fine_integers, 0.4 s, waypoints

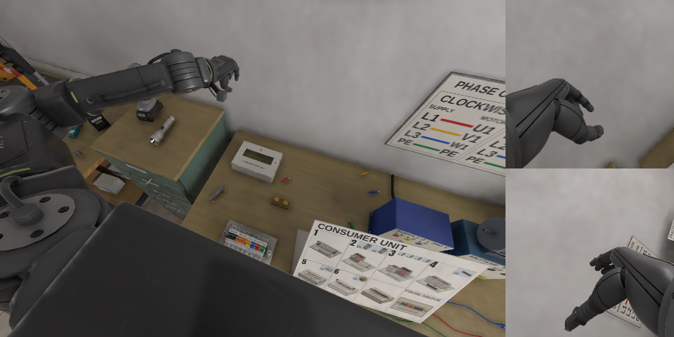R 448 -381 1532, 85 52 8, 53 -84 -15, 81, tips 13 -10 103, 18 89 104, 3 89 105, -11 90 102, -24 88 86. L 571 274 1215, 46 0 -89, -88 15 -45, 15, tips 12 -20 104, 13 -59 106, 5 -36 62, -8 -34 56, -18 -33 50. Base. Head 22 58. Camera 117 25 1554, 49 20 -85, 38 -93 0
44776,-38131,153165,-18120,-3707,-18739,8060,1254,-1030,10331,1775,8899,10427,331,8949,10526,-1055,8991,10218,-2363,8786,8575,57072,27379,121523,-17879,20885,-4289,1492,1229,-1996,10426,1297,-5867,10559,524,-3630,6218,-824,-3381,5553,-1826,-3281,5021,0,0,0,3855,10107

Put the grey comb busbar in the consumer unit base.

44794,-38019,153186,-18119,-3711,-18751,8060,1253,-1026,10332,1776,8898,10428,330,8947,10526,-1056,8989,10218,-2364,8785,8576,51721,28098,111364,-12376,24783,-2609,1496,1283,-2057,10361,1268,-5889,10483,548,-3637,6288,-825,-3382,5560,-1813,-3282,5030,-16,-17,-1,3831,10112
